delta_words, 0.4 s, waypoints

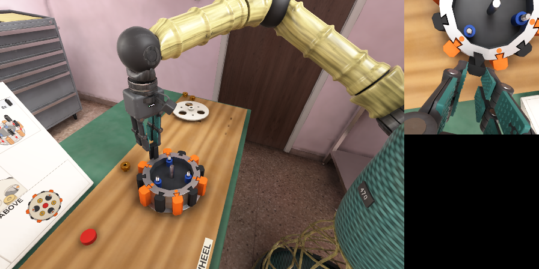R -113 345 416, 1 100 0, -69 0 -73, 22. Camera 463, 6 60 80, 99 -10 0

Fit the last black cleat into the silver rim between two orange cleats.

R down 29 close 22
